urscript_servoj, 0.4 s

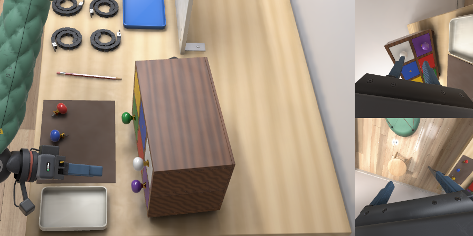R joints 107 27 -85 122 -71 93 -84, 541 47 400, 0 0 -100, 0 100 0, 110. L joints 103 31 -134 89 41 -95 -169, 942 385 153, 45 84 -31, -57 1 -82, 48. Torso joints 679. Camera 1497 42 1222, -42 43 -80, 61 79 10
servoj([1.8634, 0.4660, -1.4758, 2.1278, -1.2374, 1.6232, -1.4597]) # right
rq_move(0) # right
servoj([1.8037, 0.5339, -2.3418, 1.5546, 0.7207, -1.6632, -2.9575]) # left
rq_move(144) # left
set_torso([0.679])

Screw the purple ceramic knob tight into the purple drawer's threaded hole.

halt
